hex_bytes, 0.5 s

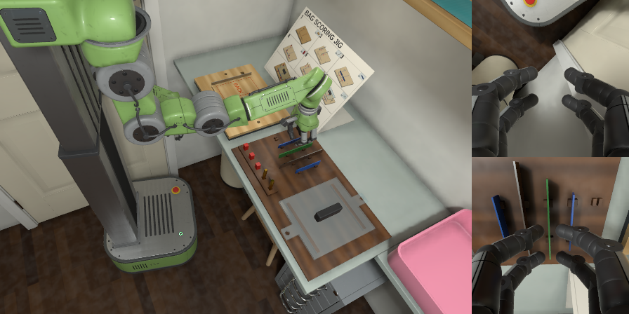R 289 844 697, 8 100 4, -44 -1 90, 12, tips 19 -14 146, 18 14 147, -18 14 146, -18 -14 146. L -198 1217 991, -5 99 13, -93 -9 36, 29, tips 18 23 147, 18 -22 147, -18 -22 147, -18 23 147. Base. Camera 1817, 7 81 58, 100 -8 0

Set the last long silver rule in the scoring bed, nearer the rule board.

7DD61F97B7F88E57F8E70800800800800800800800800800800800800800800800800800800C45800800800800800800800800800800800800800800800
